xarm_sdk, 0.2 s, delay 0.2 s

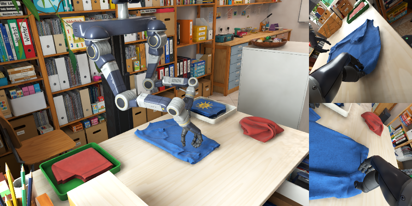R 577 -40 63, -7 -16 -98, 38 91 -18, 36, tips 15 21 124, 21 72 125, 4 72 125, -13 73 121, -27 75 109. L 316 219 25, 1 0 -100, -24 97 0, 0, tips 16 -43 125, 23 -56 126, 3 -46 124, -12 -47 122, -28 -49 109. Base. Camera 1236 -836 717, -69 61 -38, 68 74 -5
right.set_servo_cartesian([576.7, -40.2, 62.9, -169.7, -0.2, 156.9])
right.set_gripper_position(319)
right.move_thumb(14.9, 21.2, 124.4)
right.move_index(21.0, 72.2, 125.3)
right.move_middle(4.2, 72.2, 124.9)
right.move_ring(-12.7, 72.8, 121.3)
right.move_little(-27.4, 74.6, 109.4)
left.set_servo_cartesian([316.5, 219.0, 25.5, 179.9, 0.3, -166.2])
left.set_gripper_position(0)
left.move_thumb(16.4, -42.9, 124.5)
left.move_index(23.0, -55.7, 126.1)
left.move_middle(3.1, -46.3, 124.1)
left.move_ring(-12.5, -47.4, 121.8)
left.move_little(-27.9, -49.1, 109.4)
base.move(0.0, 0.0, 0.0)

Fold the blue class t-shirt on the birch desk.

right.set_servo_cartesian([582.4, -23.2, 66.7, -170.9, -0.2, 156.7])
right.move_thumb(14.8, 21.3, 124.4)
right.move_index(20.5, 72.9, 125.4)
right.move_middle(4.2, 72.4, 124.9)
right.move_ring(-12.7, 72.9, 121.3)
right.move_little(-27.0, 74.4, 109.4)
left.set_servo_cartesian([316.4, 219.0, 25.5, 179.9, 0.3, -166.2])
left.move_thumb(19.6, -75.0, 107.6)
left.move_index(19.4, -36.8, 117.7)
left.move_middle(4.8, -40.7, 120.5)
left.move_ring(-12.5, -48.1, 121.8)
left.move_little(-27.7, -49.7, 109.4)
base.move(-0.1, 0.0, 0.0)
